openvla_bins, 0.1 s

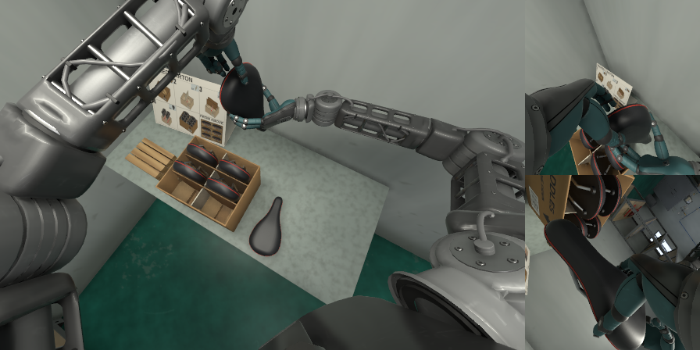R -44 -212 560, -80 -59 6, -59 81 0, 96, tips 16 -14 122, 21 109 123, 5 110 124, -12 110 121. L -70 -239 458, 30 31 90, 72 55 -42, 56, tips 15 -10 125, 24 -83 126, 7 -80 126, -10 -40 66. Base. Head -30 68. Camera 896, 0 -38 -93

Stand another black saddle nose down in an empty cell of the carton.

128 128 128 128 128 128 248 128 128 128 128 128 128 128 128 128 128 128 128 129 129 132 128 128 128 130 128 127 128 128 131 128 128 129 128 128 128 128 128 128 128 128 128
